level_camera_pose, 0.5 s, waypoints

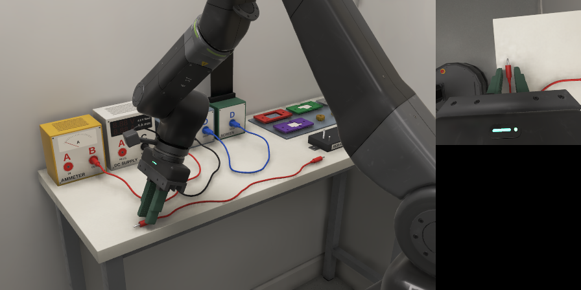R -140 512 790, -34 91 -24, -57 0 82, 22. Camera 535, 0 42 91, 100 0 0
R465628448466591476443500582022

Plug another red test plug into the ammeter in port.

R465630447466591476443500582000
